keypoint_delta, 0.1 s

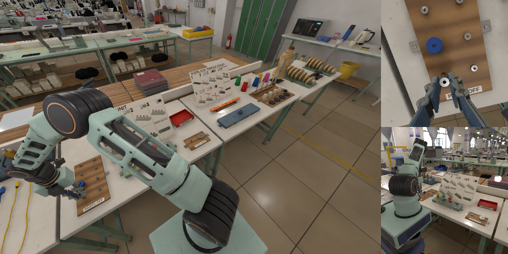R -520 667 216, -1 100 1, 83 0 55, 18. Base. Camera 726, 0 71 70, 100 0 0

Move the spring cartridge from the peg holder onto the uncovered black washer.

R513471510504500502496500498 B500500500
